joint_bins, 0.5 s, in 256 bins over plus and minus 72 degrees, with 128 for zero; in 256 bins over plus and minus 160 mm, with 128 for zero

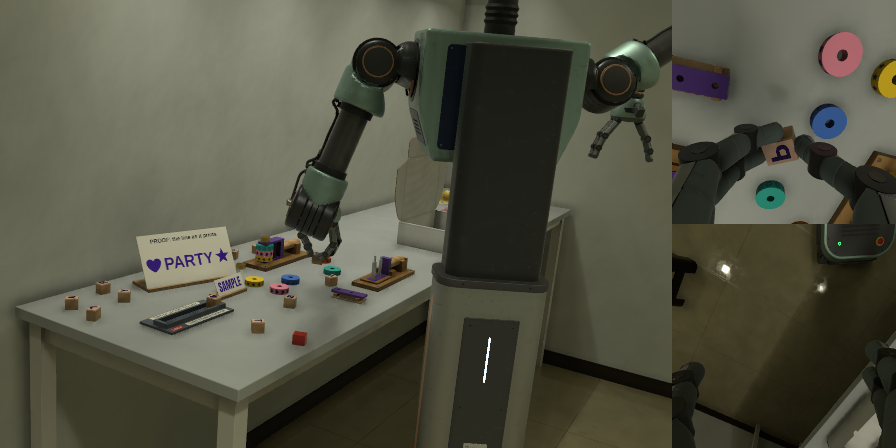R joints -16 126 104 122 -66 -78, 447 -462 1158, 0 0 -100, 0 100 0, 126, tips 0 -75 146, 12 74 147, -12 74 147. L joints -12 19 119 14 -101 -99, 366 317 855, 9 7 -99, 29 95 10, 14, tips 0 16 145, 12 -9 144, -12 -21 147. Torso joints 784. Base. Camera -1437 369 1346, 97 -5 -22, -3 -100 8

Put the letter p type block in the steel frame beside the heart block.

128 128 128 128 128 128 255 128 128 128 128 128 128 128 128 128 100 157 137 144 154 72 0 128 128 128 128 128 128 128 128 128 128 128 128 128
